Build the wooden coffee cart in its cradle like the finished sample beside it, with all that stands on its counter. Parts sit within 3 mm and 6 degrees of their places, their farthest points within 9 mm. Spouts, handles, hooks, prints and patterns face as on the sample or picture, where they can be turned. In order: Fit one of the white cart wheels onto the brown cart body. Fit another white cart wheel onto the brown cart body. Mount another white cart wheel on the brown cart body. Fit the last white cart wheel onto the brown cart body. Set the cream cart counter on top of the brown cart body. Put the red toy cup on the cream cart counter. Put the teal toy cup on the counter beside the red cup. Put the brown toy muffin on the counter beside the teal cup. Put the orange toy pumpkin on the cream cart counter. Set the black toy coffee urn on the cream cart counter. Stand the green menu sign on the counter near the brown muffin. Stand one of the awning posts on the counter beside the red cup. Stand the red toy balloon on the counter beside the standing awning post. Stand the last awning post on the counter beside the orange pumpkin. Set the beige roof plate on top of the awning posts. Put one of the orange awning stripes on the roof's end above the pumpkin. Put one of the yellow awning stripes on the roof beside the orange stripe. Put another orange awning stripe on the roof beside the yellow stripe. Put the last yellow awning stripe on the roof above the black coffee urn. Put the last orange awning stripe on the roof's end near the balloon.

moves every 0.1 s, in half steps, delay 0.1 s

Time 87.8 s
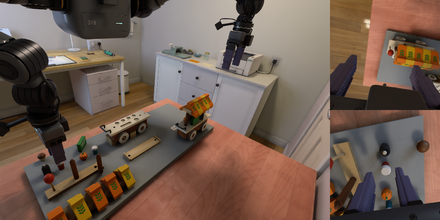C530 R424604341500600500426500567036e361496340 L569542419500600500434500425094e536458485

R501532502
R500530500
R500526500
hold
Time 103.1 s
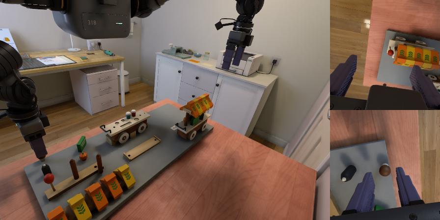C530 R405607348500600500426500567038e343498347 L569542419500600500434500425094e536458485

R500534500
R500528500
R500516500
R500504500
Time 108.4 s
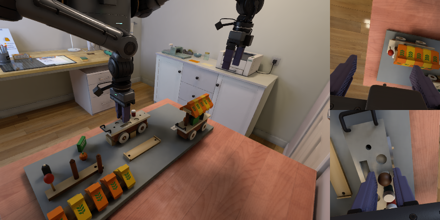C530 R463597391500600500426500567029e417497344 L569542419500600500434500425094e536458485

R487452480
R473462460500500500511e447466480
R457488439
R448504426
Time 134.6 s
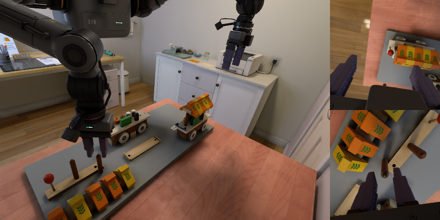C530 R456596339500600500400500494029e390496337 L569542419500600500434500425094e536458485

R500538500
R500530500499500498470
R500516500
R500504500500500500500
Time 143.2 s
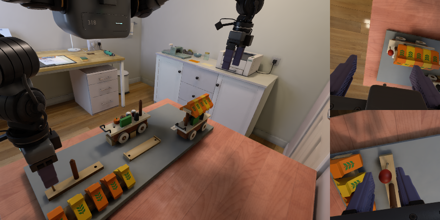C530 R432600319500600500426500567038e372493338 L569542419500600500434500425094e536458485

hold
hold
R500500500500500500462
R500500500
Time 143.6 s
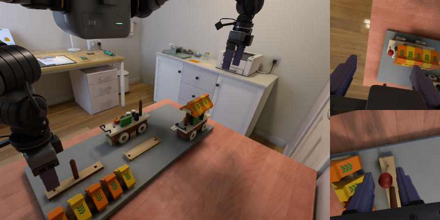C530 R432602319500600500426500567038e372494338 L569542419500600500434500425094e536458485

hold
hold
hold
hold
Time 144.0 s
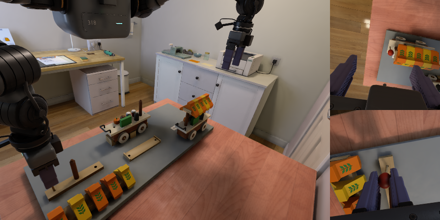C530 R432602319500600500426500567020e371494338 L569542419500600500434500425094e536458485

R500498500
R500484500
R501466502
R505452504
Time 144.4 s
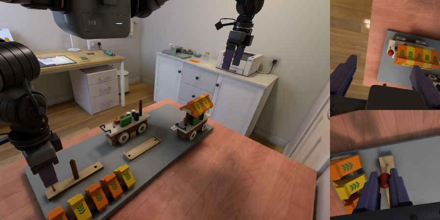C530 R432599319500600500426500567020e371494338 L569542419500600500434500425094e536458485

R508442512
R514426522
R520416535
R530424550e507468501
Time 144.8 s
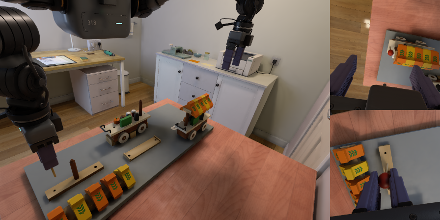C530 R434585323501600500426501567020e368489338 L569542419500600500434500425094e536458485

R539440566e527466500
R547460577e538460499
R550476584e551470498
R552482588500500500500e555478498
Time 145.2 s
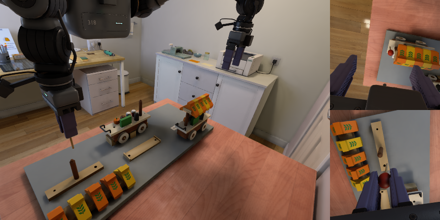C530 R443573338500600500426500567020e372482338 L569542419500600500434500425094e536458485

R553484590e564474501
R553484590e571464506
R554482587e574470509
R551482586500500500500e575480510
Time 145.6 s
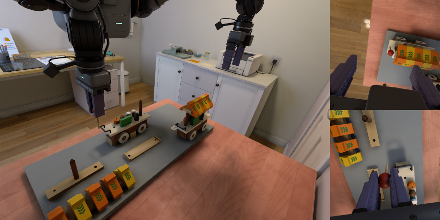C530 R454569358500600499426501567020e386475339 L569542419500600500434500425094e536458485

R552484588e577484514
R552484588e583472525
R552482588e586462534
R552482588e582470536
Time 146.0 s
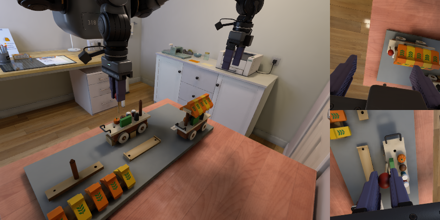C530 R465565377500600499426501567020e404470343 L569542419500600500434500425094e536458485

R554482587e580484537
R552486588e580490542
R551490586
R547504577
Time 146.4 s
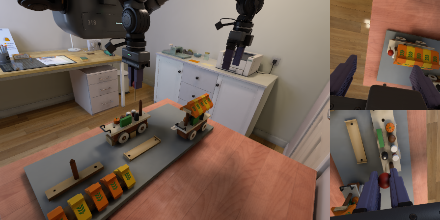C530 R477562397500600499426501567020e422465352 L569542419500600500434500425094e536458485

R539522563499500498500
R524542537
R508556516
R501564502e520538503
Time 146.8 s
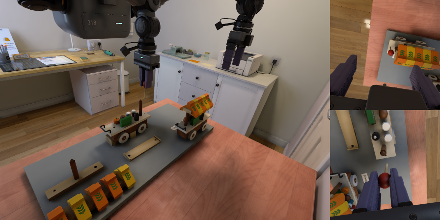C530 R483568408500600499426501567020e436469360 L569542419500600500434500425094e536458485

R500564500e513534500
R500556500e511530499
R500544500
R499524498
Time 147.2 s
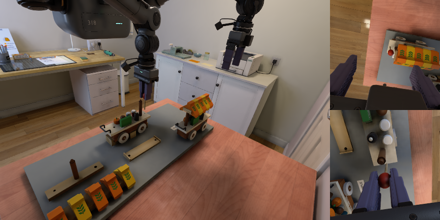C530 R483582408500600499426501567020e439476361 L569541419500600500434500425094e536458485

hold
hold
R500500500
hold
R502504499495500498500
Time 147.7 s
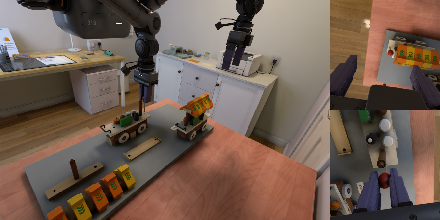C530 R483583408501600499426501567020e440478361 L569542419500600500434500425094e536458485

R504506498490500498500
R502512499493500499500
R500518500
R497520499
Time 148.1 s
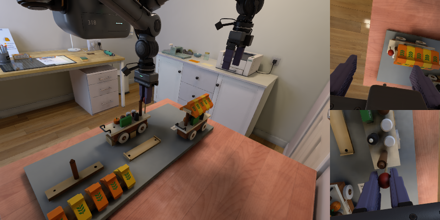C530 R484586408501600494426505567020e442479363 L569542419500600500434500425094e536458485

R496520500
hold
hold
hold
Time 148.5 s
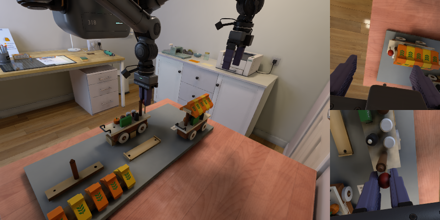C530 R484587408502600494426506567020e443481363 L569541419500600500434500425094e536458485

R497506499
R500502500500500500512
hold
hold
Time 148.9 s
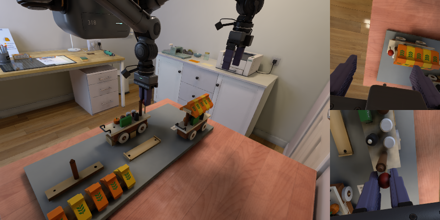C530 R484587408502600494426506567020e443481363 L569542419500600500434500425094e536458485

hold
hold
R500500500
R502496499
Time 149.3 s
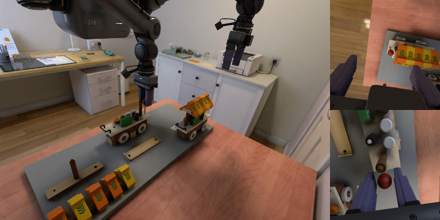C530 R484588408502600494426506567032e443481363 L569542419500600500434500425094e536458485

R502480499
R498462496
R488448481
R477448460501500502497
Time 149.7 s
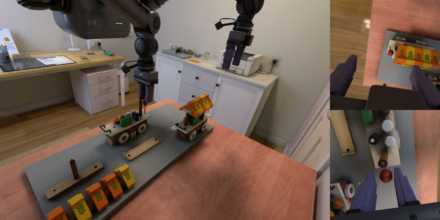C530 R483582407502600494426506567032e441478362 L569541419500600500434500425094e536458485

R465466437501500502497e439470460
R454492420e428486452
R449508414503500501500e420498449
R448516412e417504453
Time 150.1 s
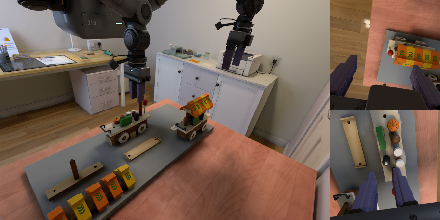C530 R475576393501600495426505567029e429472354 L569542419500600500434500425094e536458485

R449518411503500501500e418508459
R450518413e419510465
R450516413e423510473
R450516413503500501500e420508476
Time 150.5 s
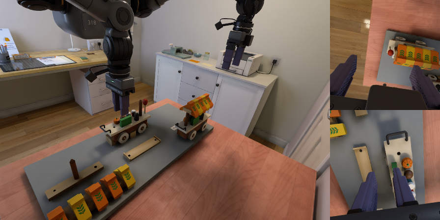C530 R464580373501600497426503567029e411474344 L569542419500600500434500425094e536458485

R450516413e419520479
R450516413e420536481
R449518414501500502500e426528487
R450516413503500501500e431524493
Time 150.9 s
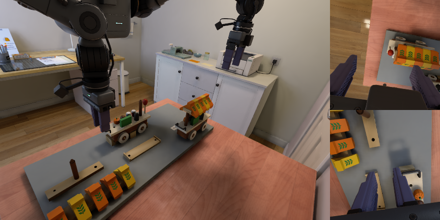C530 R453584354501600498426501567029e393479339 L569541419500600500434500425094e536458485

R453516414e439530496
R454516420
R462512436500500500500
R474508455
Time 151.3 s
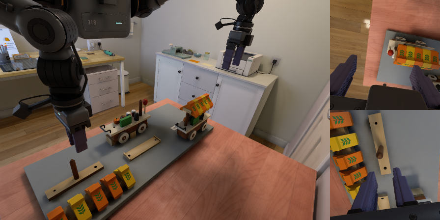C530 R444587335500600500426500567029e379484338 L569541419500600500434500425094e536458485

R488504477
hold
hold
hold
R500514500501500502500
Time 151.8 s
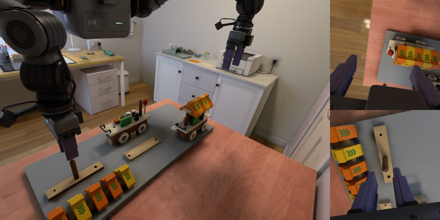C530 R441588331500600500426500567029e376485338 L569542419500600500434500425094e536458485

R501528502
R501536502e505528497
R500536500e501528497
R498538501
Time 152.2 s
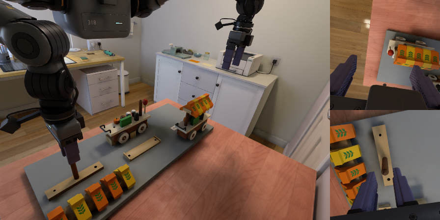C530 R441593331500600500426499567029e377488337 L569542419500600500434500425094e536458485

R503536501
R500534500
R500528500
R500516500
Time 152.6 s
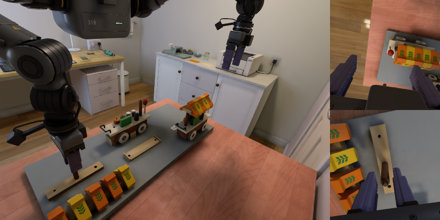C530 R441601331499600500426499567029e379492337 L569542419500600500434500425094e536458485

hold
hold
R500498500500502500471
hold
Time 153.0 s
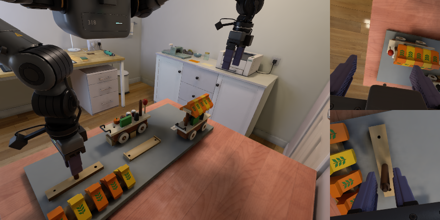C530 R441603331500600500426499567029e380493337 L569542419500600500434500425094e536458485

R500500500
hold
hold
hold
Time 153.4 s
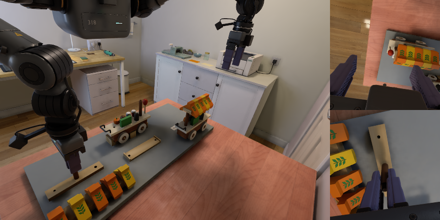C530 R441603331500600500426499567013e380493337 L569542419500600500434500425094e536458485

R500498500
R500484500
R500470504
R506460515
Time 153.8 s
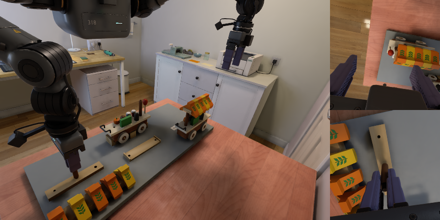C530 R441600331500600500426500568012e379493337 L569542419500600500434500425094e536458485

R511454530
R520452555
R527454574e521478501
R529456582e532476501
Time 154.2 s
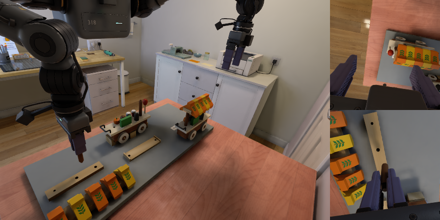C530 R444590341500600500426500567012e378489337 L569542419500600500434500425094e536458485

R532456583500498500500
R530458584
R531460585
R532468587
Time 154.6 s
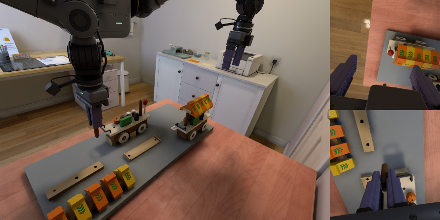C530 R451581359500600500426500567012e386484337 L569542419500600500434500425094e536458485

R533482589e568484510
R526506572
R518528552
R509538527
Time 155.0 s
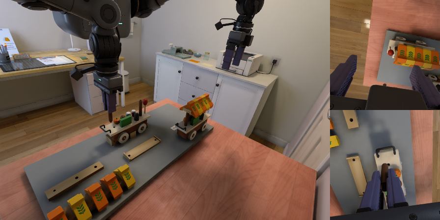C530 R457579376500600500426500567012e399482339 L569542419500600500434500425094e536458485

R503538510
R500524500
hold
hold
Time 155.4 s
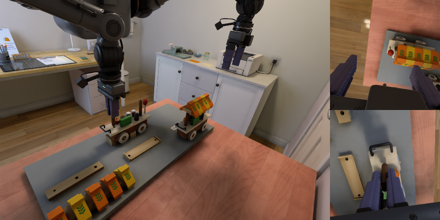C530 R457586378500600500426500567012e403486340 L569542419500600500434500425094e536458485

hold
R501502502
R501506502499500498500
R500512500
R500514500
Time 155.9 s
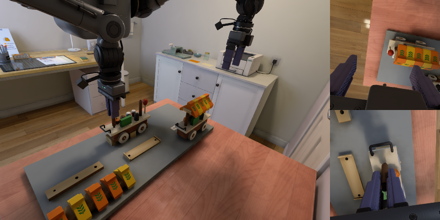C530 R457587379500600500426500567012e403487340 L569542419500600500434500425094e536458485

R500516500
R498520501
R496524502
R495524503
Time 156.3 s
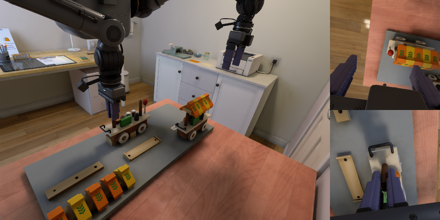C530 R458589379500600500426500567012e404488340 L569542419500600500434500425094e536458485

R495522503
hold
hold
hold
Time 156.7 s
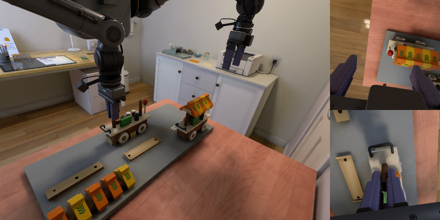C530 R458589379501600500426501567012e404489340 L569542419500600500434500425094e536458485

hold
hold
R498512501
R500504500500502500512
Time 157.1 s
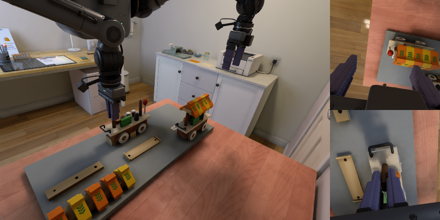C530 R458589379501600500426501567012e404489340 L569542419500600500434500425094e536458485

R500502500
R499502498500500500500
hold
hold
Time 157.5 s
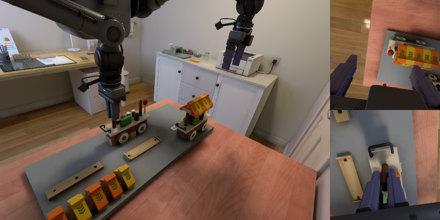C530 R458589379500600500426500567021e404489340 L569541419500600500434500425094e536458485

hold
R500496500
R500480500
R502462499e496472502
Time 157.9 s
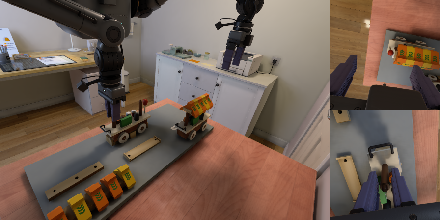C530 R457588379500600500426500567024e403489340 L569541419500600500434500425094e536458485

R514444497e499460503
R532440492500500500534e511450508
R561468482500502500500e540468515
R581504474501504502500
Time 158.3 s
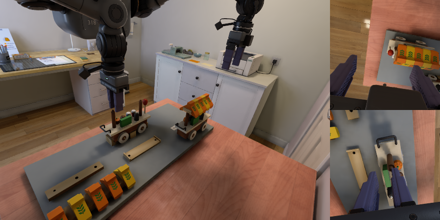C530 R462577377501600500426501567024e404481341 L569542419500600500434500425094e536458485

R580542476
R569570480500502500500
R557584484
R553582484499502498500
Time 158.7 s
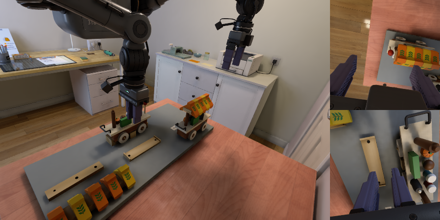C530 R479587372499600500427499569030e417485345 L569542419500600500434500425094e536458485

R542568485e541536517
R528546490500502500500
R513524495
hold
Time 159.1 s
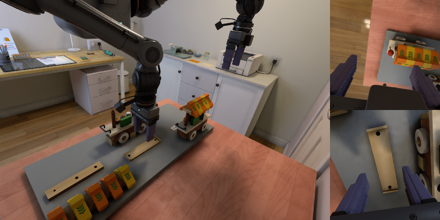C530 R487600370499600501428499570058e427493349 L569541419500600500434500425094e536458485

R500500500499500498500
hold
R500504500
R500520500
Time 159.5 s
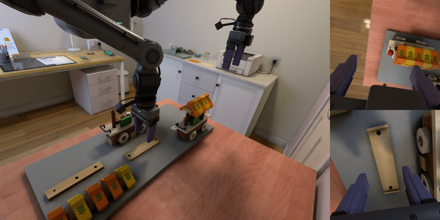C530 R487600370500600500428500570058e427494349 L569542419500600500434500425094e536458485

R498538501500498500500
R499552503
R498558501500498500500
R497552499
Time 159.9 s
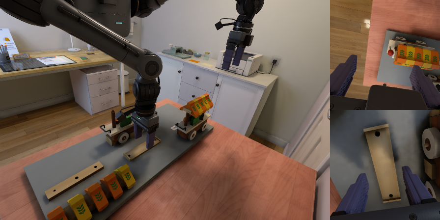C530 R487609370500600500428500569058e428499350 L569542419500600500434500425094e536458485

R497538499499498498500
R500520500
hold
hold
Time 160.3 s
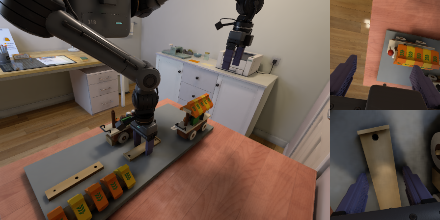C530 R487616370500600500427500568058e429504351 L569542419500600500434500425094e536458485

R502500499500500500460
R500500500500500500460
R501500502500500500460
hold
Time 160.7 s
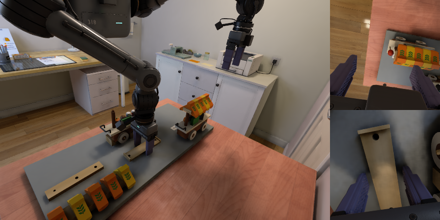C530 R487616370500600500427500568058e429504351 L569542419500600500434500425094e536458485

hold
R500500500500500500460
R500500500500500500490
R500500500500500500490
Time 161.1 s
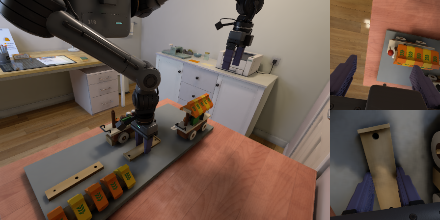C530 R487616370500600500427500568038e429504351 L569542419500600500434500425094e536458485

R500496500500500500490
R500484500
R498470501
R495458503e494468492
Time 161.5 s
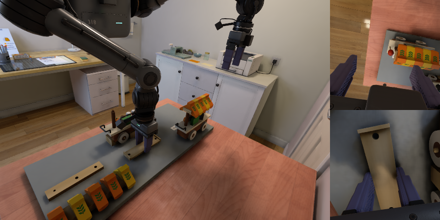C530 R487614370501600500427500568038e429503351 L569542419500600500434500425094e536458485

R490450507
R484434517
R478422527
R474418532501498502500
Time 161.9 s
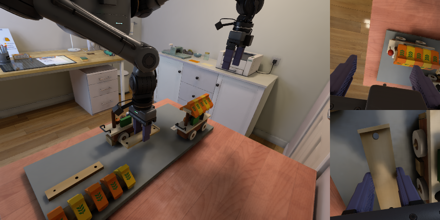C530 R484601373501600500427501568038e426496349 L569542419500600500434500425094e536458485

R470416534e478448491
R469416536e479446495
R467422540e480452497
R458442549501498502500
